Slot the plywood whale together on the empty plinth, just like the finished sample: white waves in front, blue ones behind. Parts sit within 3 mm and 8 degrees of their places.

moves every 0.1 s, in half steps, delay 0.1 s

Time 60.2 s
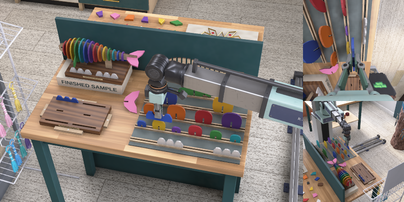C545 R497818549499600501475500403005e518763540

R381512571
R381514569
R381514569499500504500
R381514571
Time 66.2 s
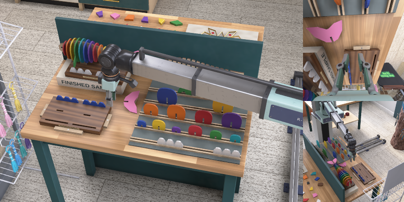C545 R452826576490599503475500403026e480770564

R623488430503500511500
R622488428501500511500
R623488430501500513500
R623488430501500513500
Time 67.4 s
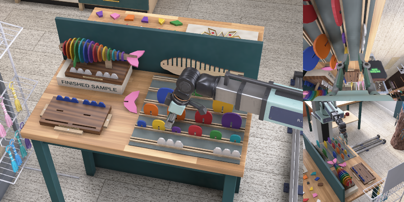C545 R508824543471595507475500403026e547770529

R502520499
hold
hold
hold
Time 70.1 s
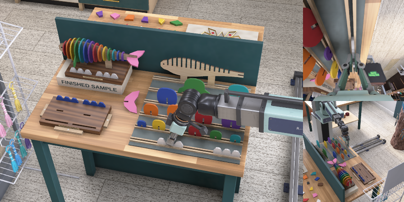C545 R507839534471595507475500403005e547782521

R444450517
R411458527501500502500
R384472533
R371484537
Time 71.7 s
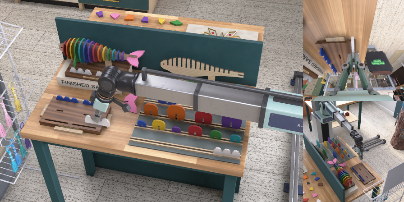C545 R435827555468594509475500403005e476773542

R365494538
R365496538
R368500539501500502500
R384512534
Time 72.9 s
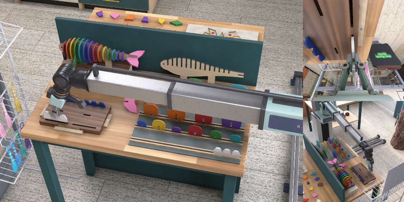C545 R394833567466594509475500403005e437779554

hold
R500504500
R500508502
R500512502
R500514502
R500512500
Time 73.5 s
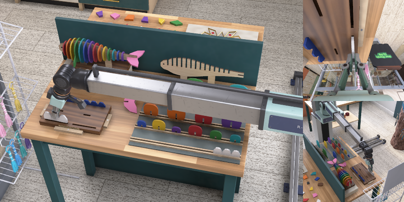C545 R394834567466594509475500403005e437780554

R502508499
R502508499
R502510499498500500500
R500512500
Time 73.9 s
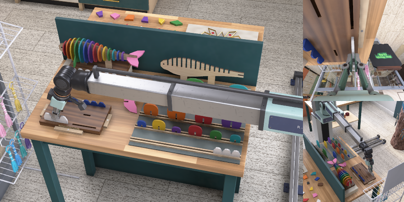C545 R394836567466593509475500403005e437781554

R500514500497500495500
R500516500498500493500
R498516500498500491500
R498516500498500491500
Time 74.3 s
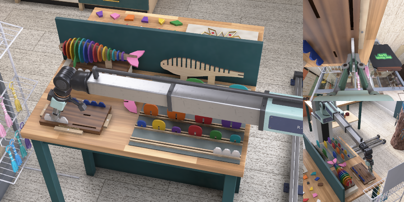C545 R394837567466594508475499403005e436782555

R498516500
R500514500499500496500
R500512500
hold
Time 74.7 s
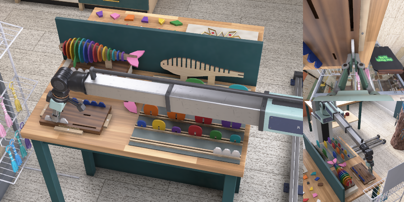C545 R393839567470595507475499403005e434784555

hold
R500500500500500500500
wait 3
R500500500500500500520
hold
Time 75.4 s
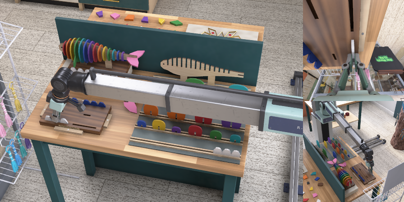C545 R393840567470595507475499403005e434784555

hold
hold
hold
hold
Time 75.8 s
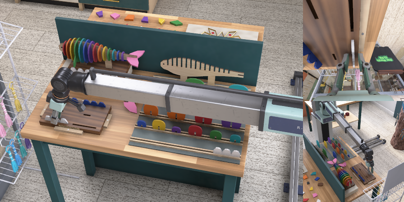C545 R393840567470595507475499403026e434784555

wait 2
R500488500
R502474499499500498500
R515450491499500496500
R534438480498500491500
R564444459499500489500
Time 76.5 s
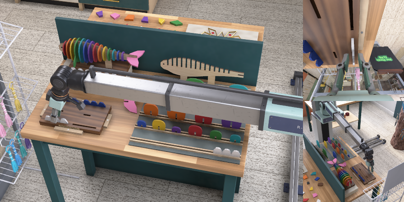C545 R393837567471595507475499403026e434781555

R594462439497500489500
R613484428497500489500
R623492424497500489500
R625498422499500489500
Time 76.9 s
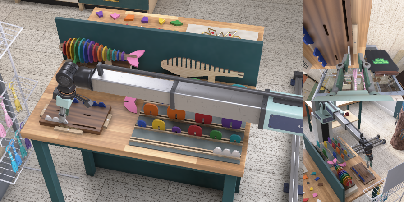C545 R404829560476597505475499403026e444773548

R623500422499500489500
R623500422497500489500
R623500422497500489500
R623500422497500489500
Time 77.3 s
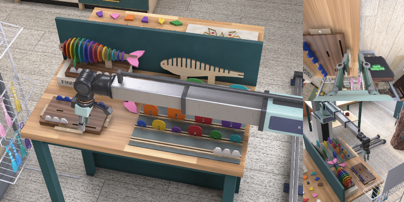C545 R424829547482598504475500403026e461772536

R623502422497500489500
R623502422497500487500
R623502422497500487500
R623500422497500487500
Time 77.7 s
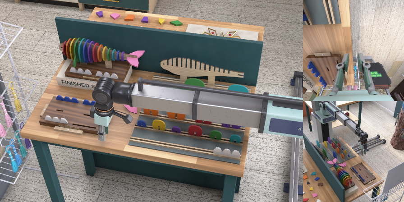C545 R447829533489599502475500403026e478772525

R623500422497500489500
R623500422497500489500
R623500422497500489500
R623500422497500489500
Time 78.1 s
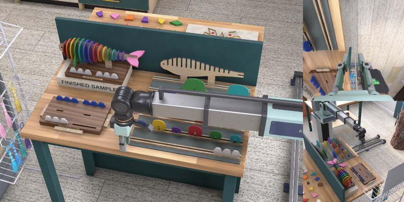C545 R467829520495600501475500403026e495772514

R623500422497500489500
R623500422497500489500
R623500422497500489500
R623500422497500487500
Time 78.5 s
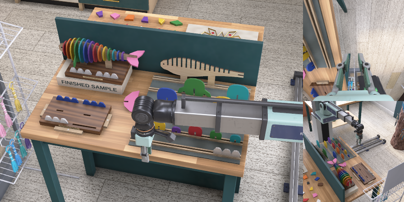C545 R485829509500600500475500403026e512772503

R623500422497500487500
R623500422497500487500
R623500422497500489500
R623500422497500489500
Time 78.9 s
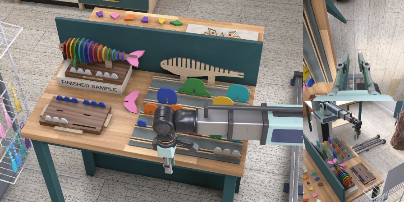C545 R505829495507600498475500403026e528772493

R623500424497500489500
R623500422497500489500
R621500423497500489500
R610500431497500489500
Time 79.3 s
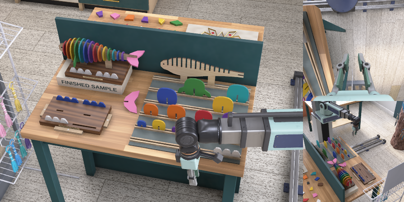C545 R528829481514599497475500403026e545772483

R590500445497500489500
R558500465
R529500483
hold
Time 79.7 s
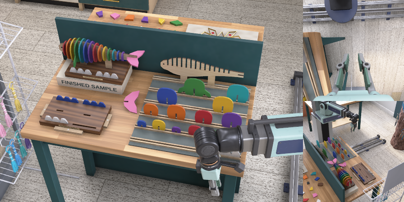C545 R544829471519598495475500403026e558772475

hold
hold
B500499500
B500492500
B500478500
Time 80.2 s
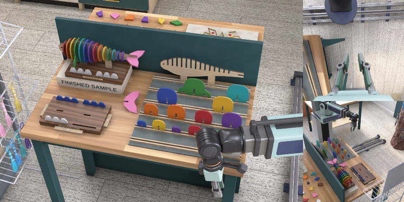C545 R545829470520598495475500403026e559772475

B499462499
B499449499
B500441499
B501439500
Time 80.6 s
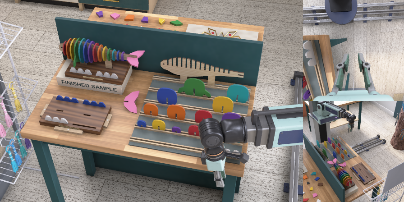C545 R549829483520598495475500403026e562772488

B500442499
B500450499
B500461499
B500476500
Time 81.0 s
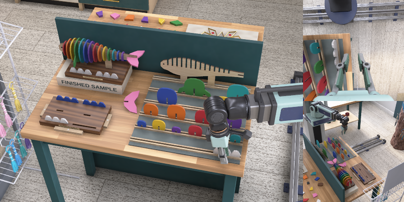C545 R555829507520598495475500403026e568772511

hold
hold
hold
hold
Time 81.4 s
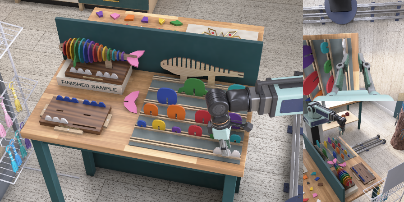C545 R556829513520598495475500403026e570772517

hold
hold
R500494500
R501488502
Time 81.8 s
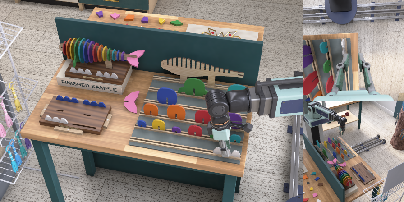C545 R556829512520598495475500403026e570772517

R501492502
R501500502
R500508500
R500510500
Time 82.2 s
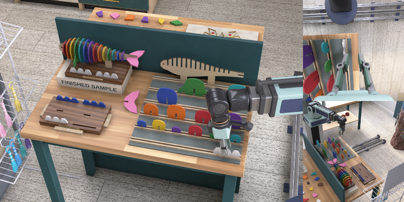C545 R556828513520598495475500403026e570772517

hold
hold
hold
hold
R503506513500498500500
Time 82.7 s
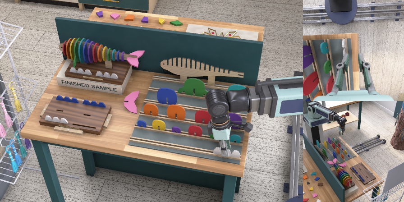C545 R556829513520598495475500403026e570773517

R507512529
R510520542
R513526547
R509536537
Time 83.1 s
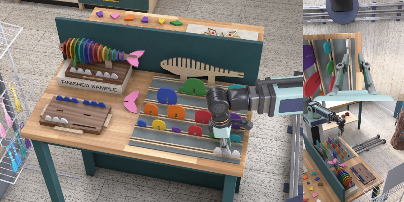C545 R557831517520598495475500403026e571774520

R507546522
R501544511
R500536502
R500522502
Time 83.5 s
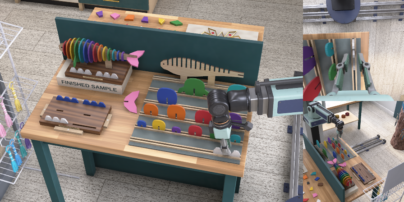C545 R558838521520598495475500403026e572779524

hold
hold
R500500500500500500474
hold
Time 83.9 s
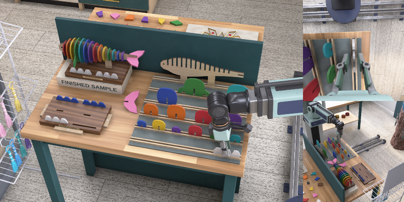C545 R558840521520598495475500403026e572781524

hold
hold
hold
hold
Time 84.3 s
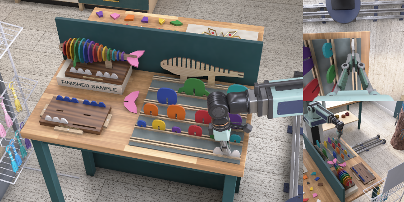C545 R558840521520598495475500403005e572781524

R500484500
R496468501
R473452508
R444448517
R409460526
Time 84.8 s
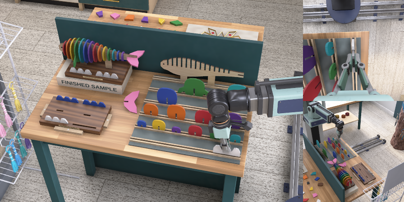C545 R557836521520598495475500403005e571778524

R384474533500500502500
R371486535
R365492538
R365494538501500502500
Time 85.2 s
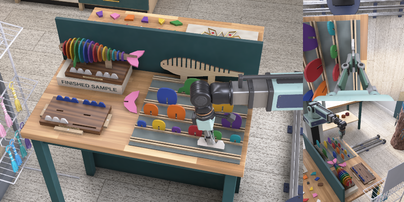C545 R541830526519598495475499403005e555774528

R364494540
R365494538
R365494538501500502500
R363494537
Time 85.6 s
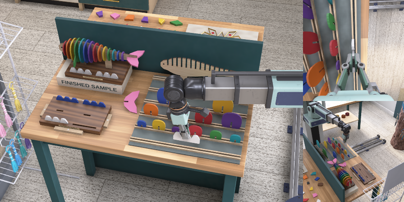C545 R518829533519598495475500403005e533773533

R365494538
R365494538
R365496538501500502500
R365494538
